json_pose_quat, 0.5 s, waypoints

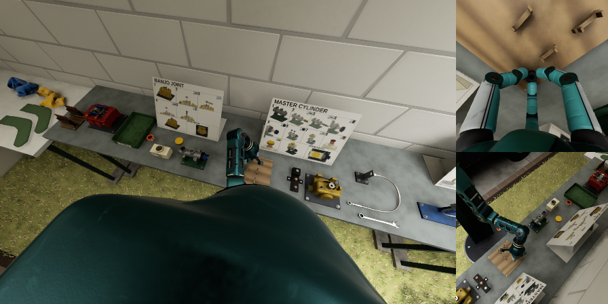R 477 97 28, 0 0 -100, -47 88 0, 18, tips 0 -17 153, 15 9 152, -15 9 152. Base. Camera 89 28 801, 44 21 -87, 43 -90 0
{"arm": {"position": [0.477, 0.097, 0.028], "rotation": [0.001, 0.244, -0.970, 0.002], "gripper": 0.018, "thumb": [0.000, -0.017, 0.153], "index": [0.015, 0.009, 0.152], "middle": [-0.015, 0.009, 0.152]}, "base": [0.000, 0.000, 0.000]}

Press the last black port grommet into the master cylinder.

{"arm": {"position": [0.462, 0.131, 0.085], "rotation": [-0.066, 0.296, -0.953, -0.004], "gripper": 0.002, "thumb": [0.000, -0.013, 0.151], "index": [0.009, 0.005, 0.150], "middle": [-0.010, 0.006, 0.150]}}
